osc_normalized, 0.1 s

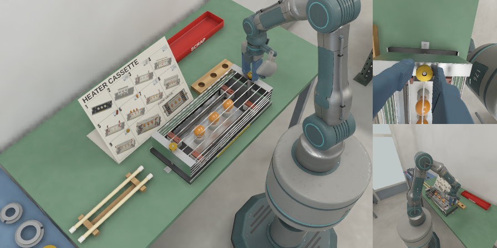R 398 -102 133, -12 2 -99, -97 20 12, 38. Base. Camera -171 858 1347, 41 -41 -82, -72 -69 -2

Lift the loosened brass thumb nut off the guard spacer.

[0.014, 0.022, 0.000, 0.003, -0.003, -0.348, 0.15, 0.000, 0.000, 0.000]
